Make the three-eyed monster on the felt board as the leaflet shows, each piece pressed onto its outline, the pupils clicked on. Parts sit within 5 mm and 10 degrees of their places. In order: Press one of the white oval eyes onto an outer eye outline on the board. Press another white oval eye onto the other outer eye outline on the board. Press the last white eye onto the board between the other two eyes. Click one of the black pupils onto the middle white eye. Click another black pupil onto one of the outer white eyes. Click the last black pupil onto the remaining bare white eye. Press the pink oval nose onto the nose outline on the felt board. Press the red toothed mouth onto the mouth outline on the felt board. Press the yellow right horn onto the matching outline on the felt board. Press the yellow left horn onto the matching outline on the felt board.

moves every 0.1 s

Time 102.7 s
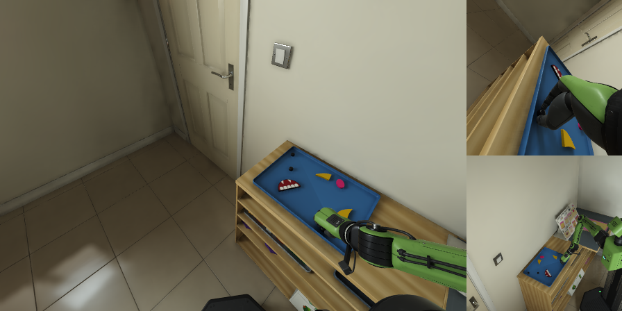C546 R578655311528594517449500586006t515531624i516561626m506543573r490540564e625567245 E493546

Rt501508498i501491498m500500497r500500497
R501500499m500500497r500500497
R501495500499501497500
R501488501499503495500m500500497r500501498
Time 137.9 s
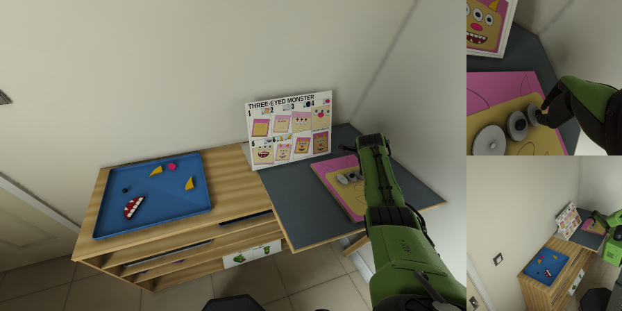C546 R638646370522596480568500574003t515534624i516561625m506544574r490540566e590601290 E493546

Rt500504500i501496500
Rt500504500i501496500
Rt500504500i501496500
Rt500504500i500496500
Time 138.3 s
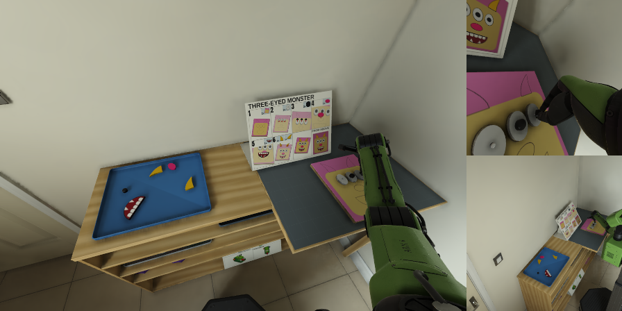C546 R638646370522596480568500574000t515540624i517555625m506544574r490540566e590601290 E493546

Rt500504500i500496500
Rt500503499i500497499
Rt500507498i501493498m500500497r500500498
Rt500506498i501495498r500500497
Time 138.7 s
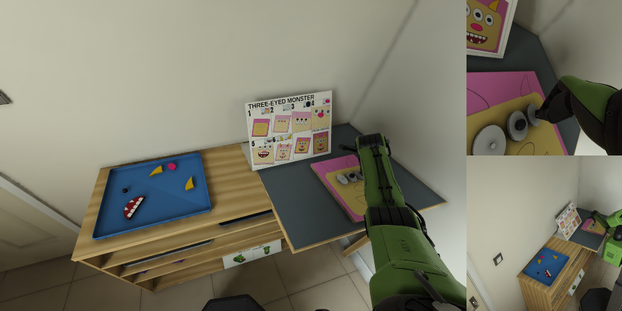C546 R638645370522596480568500574000t515542624i516553626m506544574r490540566e590601290 E493546

Rm500500497r500500497
Rm500500497r500500497
R500501500m500500497r500501498
R500504500r500501498
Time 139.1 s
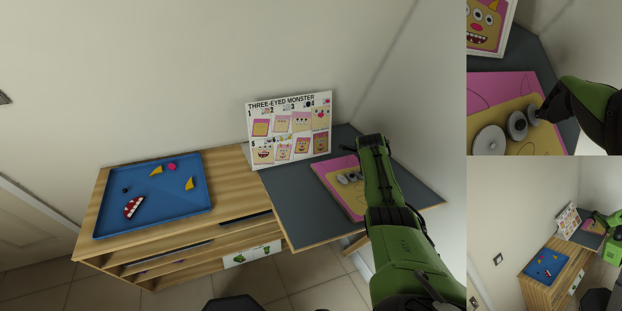C546 R638646370522596480568500574000t515542624i517553625m507544569r490540562e590601290 E493546

R500507500
R502511498
R503513497
R504518496
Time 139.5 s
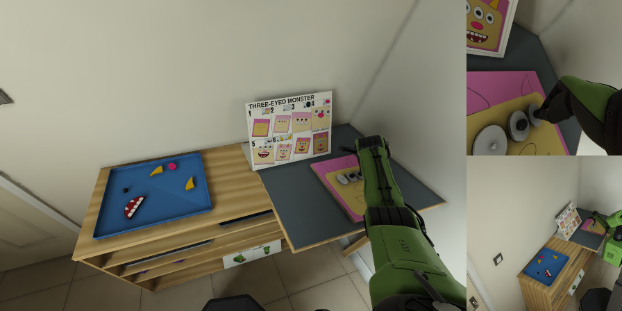C546 R639647370522596482567499574000t514541625i517553625m507544569r490541561e590601291 E493546

R504520496
Ri501495499m500500499
R504518496t502508498r500501499
Ri501494498m500500499
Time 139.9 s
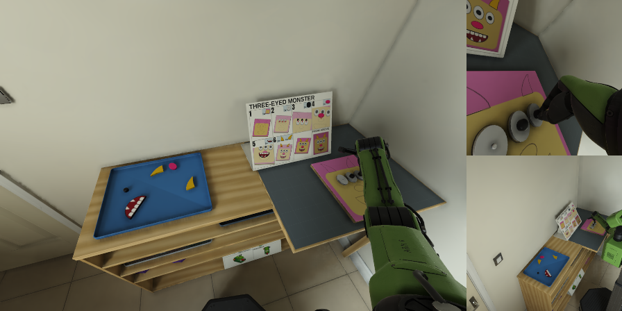C546 R640647371523596483567498574000t514540625i517552626m507544568r490541560e591601291 E493546

Rm500500499
R502512497t502506498i501497499
R500500499t502497499i500505500m500500503r500499502
R498489500t501487500i498514500m500500506r500499505
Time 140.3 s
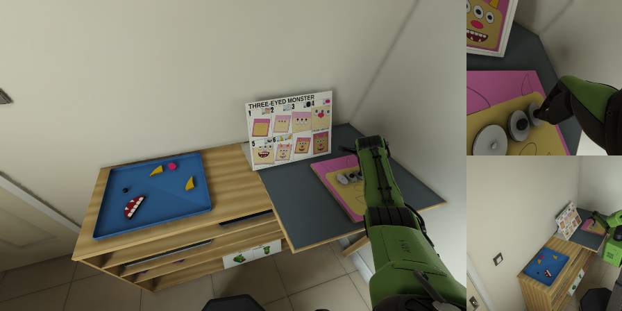C546 R638647370522596481568499574000t515539624i517555625m507544569r490541561e590601290 E493546

R498480501t500483500i498517500r500499505
R487474502499497499500t500486500m500499504r500499504
R470474504498492498500t500493500m500500502
R455479507497486498500
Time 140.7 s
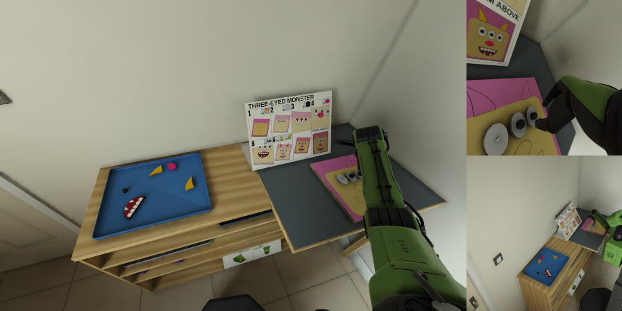C546 R631637371525595480562499578018t515524624i515570626m507544574r490540566e589601290 E493546

R447486507497483498500
R444491505498482498500
R442495503498482499500
R443497502498482499500
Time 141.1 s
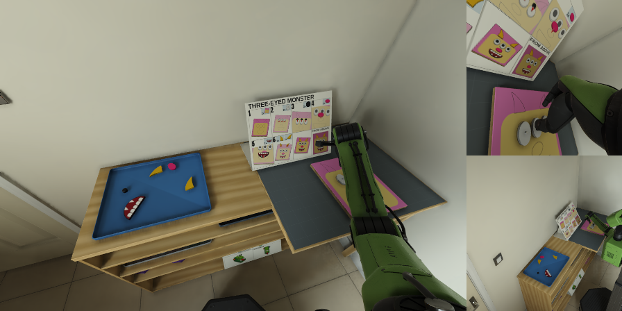C546 R608633373533593485541501591019t515523625i515571626m507544574r490540566e584609288 E493546

R442499502499481500500
R442500501499481500500
R442502500499481500500
R443503498499482501500
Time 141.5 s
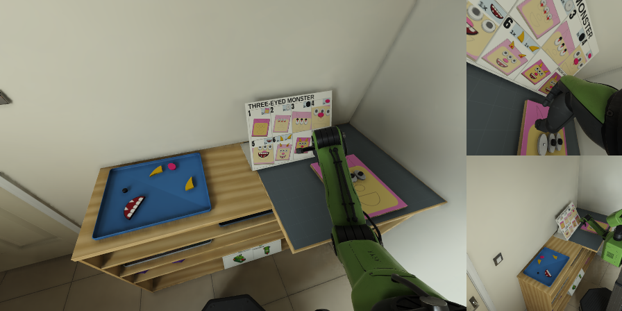C546 R585633373536593493515501599019t515523625i515571626m507544574r490540566e574616286 E493546

R442504497500481501500
R442504497500481501500
R443504496500481501500
R443503495500481501500
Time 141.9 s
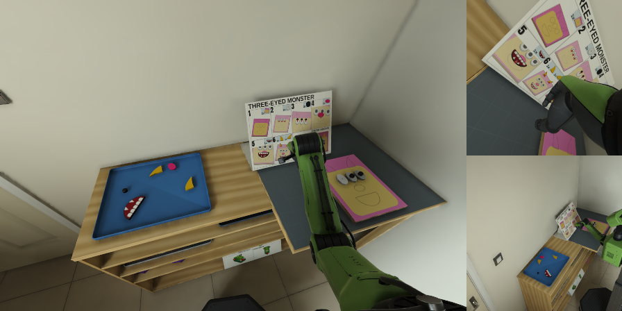C546 R562635372536593503488501599019t515523625i515571626m507544574r490540566e562622284 E493546

R443502494500481501500
R443502493500481501500
R445502492500482502500
R451502493500484502500
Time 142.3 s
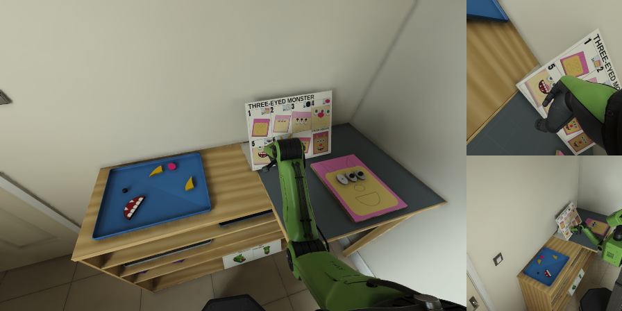C546 R540636369532594512462501593019t515523625i515571626m507544574r490540566e547627281 E493546

R463501495500488501500
R477500497501492501500
R489500498
hold
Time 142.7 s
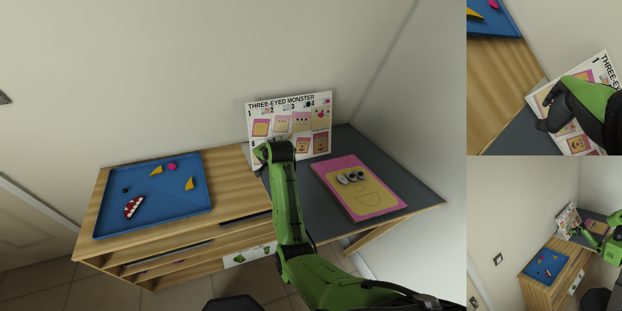C546 R532636368530594516453500588019t515523625i515571626m507544574r490540566e540628280 E493546

hold
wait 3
B500500506
B500500515
B500500528
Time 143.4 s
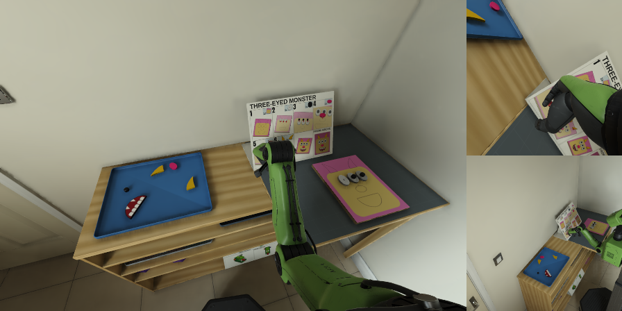C546 R532636368530594516454500589019t515523625i515571626m507544574r490540566e539628280 E493546

R499500501 B500500539
R498500501 B500500549
B500500558
B500500566
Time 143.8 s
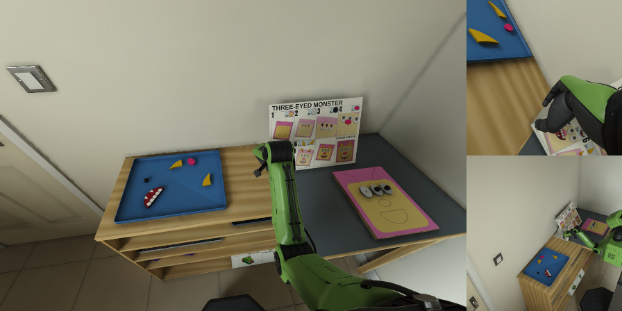C546 R531636368530594516453499588019t515523625i515571626m507544574r490540566e539628280 E493546

B500500573
R499500500 B500500578
B500500582
B500500584
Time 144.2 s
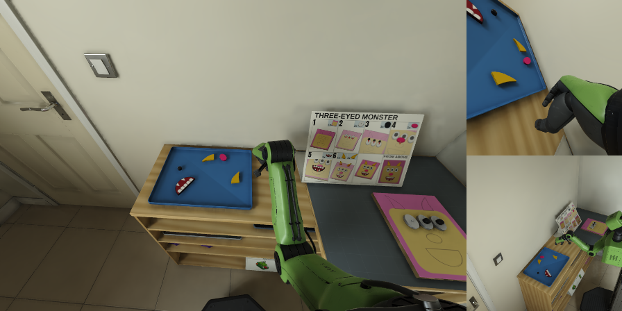C546 R531636368530594516453499588019t515523625i515571626m507544574r490540566e539628280 E493546

B500500584
B500500582
B500500580
B500500575
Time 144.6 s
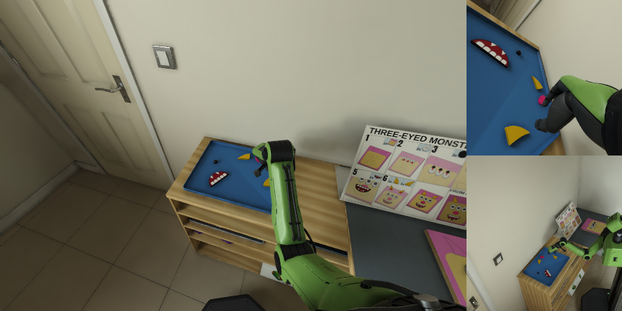C546 R531636368530594516453500588019t515523625i515571626m507544574r490540566e539628280 E493546

B500500569
B500500561
B500500553
B500500543
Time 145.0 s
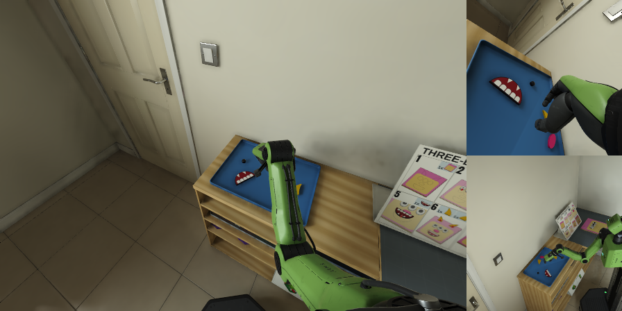C546 R531636368530594516453500588019t515523625i515571626m507544574r490540566e539628280 E493546

R501500499 B500500532
B500500521
B500500510
R501500500
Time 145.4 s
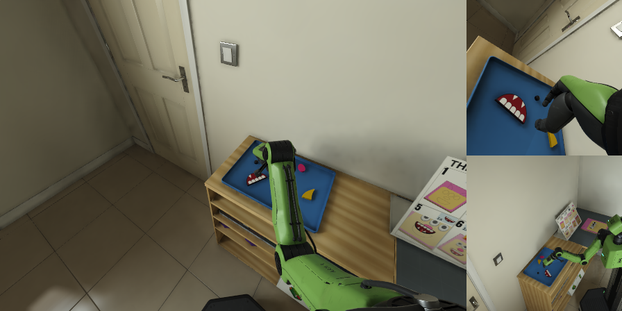C546 R532636368530594516454500589019t515523625i515571626m507544574r490540566e540628280 E493546

hold
R500500500
hold
hold
R500502507
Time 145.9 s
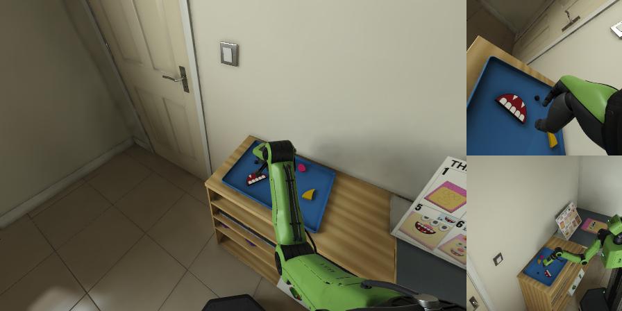C546 R532636368530594516454500589019t515523625i515571626m507544574r490540566e540628280 E493546

R499504516
R498507527
R497509535500500500500
R497511538
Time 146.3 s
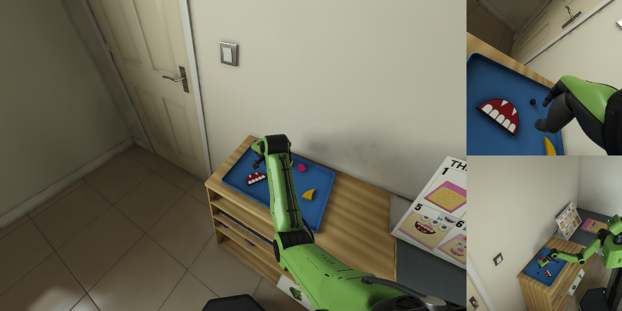C546 R531639380530594515454500589019t515523625i515571626m507544574r490540566e539624286 E493546

R497510536
R498507528
R498504519
R499502509
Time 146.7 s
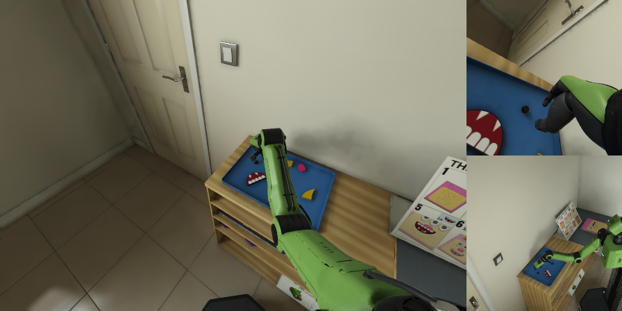C546 R530642390530594515454500589019t515523625i515571626m507544574r490540566e538618294 E493546

R499500503
hold
hold
R495509500500499500500
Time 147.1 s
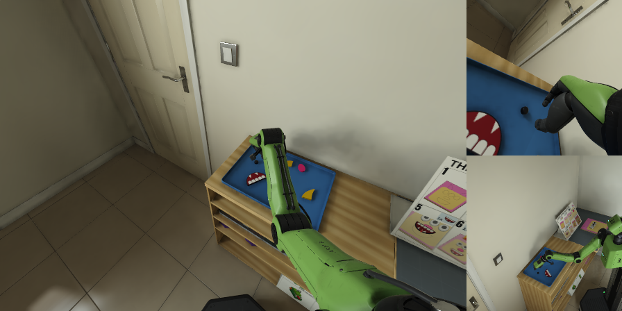C546 R530642391530594516454500589019t515523625i515571626m507544574r490540566e538618294 E493546

R491518501499498500500
R490525500499498500500
R493525501
R497523500
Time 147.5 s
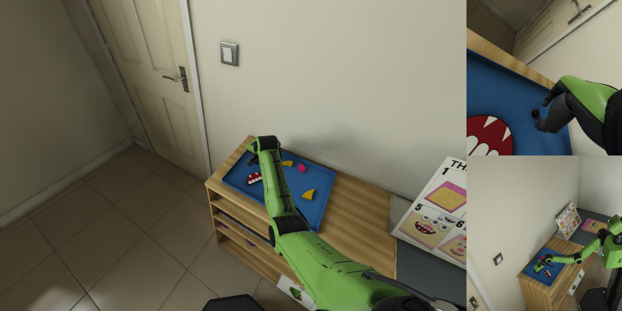C546 R527652391529594516451500587019t515523625i515571626m507544574r490540566e536619293 E493546

R499516500501500500500
R499508499
R499503499500500500500
hold
Rt501500500
